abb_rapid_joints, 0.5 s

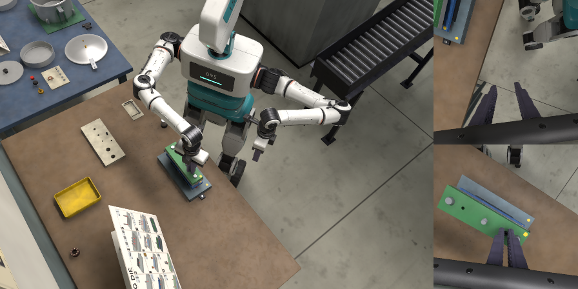R joints 100 -4 -91 63 -81 93 -105, 490 68 132, 0 0 -100, 13 99 0, 9. L joints 126 72 -104 127 -69 100 -36, 330 300 182, 0 0 -100, -100 1 0, 40. Torso joints 356. Base. Camera 1100 339 1453, -50 -14 -86, -39 92 7
T_ROB_R: MoveAbsJ [99.9,-3.9,-91.3,62.9,-80.6,92.6,-105.5], vmax, fine, tool0;
T_ROB_R: g_MoveTo 8.6;
T_ROB_L: MoveAbsJ [126.2,72.1,-104.4,126.6,-69.4,99.5,-35.9], vmax, fine, tool0;
T_ROB_L: g_MoveTo 40.2;
Set_torso [356.2];
Set_base [0.0,0.0,0.0];

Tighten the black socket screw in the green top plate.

T_ROB_R: MoveAbsJ [101.2,-4.2,-93.5,62.5,-78.3,91.5,-45.3], vmax, fine, tool0;
T_ROB_R: g_MoveTo 0.0;
